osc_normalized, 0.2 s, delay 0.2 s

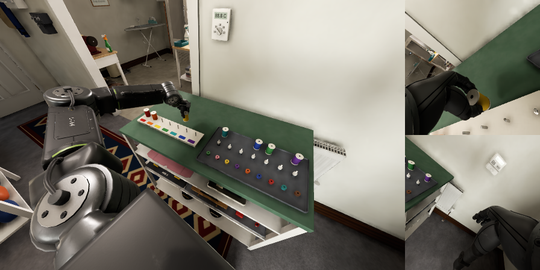R 375 -427 283, 0 0 -100, 100 0 0, 81, tips 13 -10 103, 18 89 104, 3 90 105, -11 90 102, -24 88 86. L 525 489 109, 0 -1 -100, -93 -38 0, 23, tips 13 -21 104, 20 -58 105, 5 -56 105, -8 -35 47, -18 -35 43. Base. Head 38 46. Camera 116 50 559, 55 43 -72, 61 -79 0

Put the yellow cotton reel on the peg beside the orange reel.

[0.000, 0.002, 0.001, 0.000, 0.000, 0.000, -1.00, 0.000, 0.000, 0.000, 0.000, 0.000, 0.000, 0.000, 0.000, 0.000, 0.000, 0.000, 0.000, 0.000, 0.000, 0.000, -0.100, 0.268, -0.011, -0.001, 0.002, 0.082, 0.79, 0.000, 0.000, 0.000, 0.000, 0.000, 0.000, 0.000, 0.000, 0.000, 0.000, 0.000, 0.000, 0.000, 0.000, 0.000, 0.000, 0.000, 0.000, 0.000, 0.000]
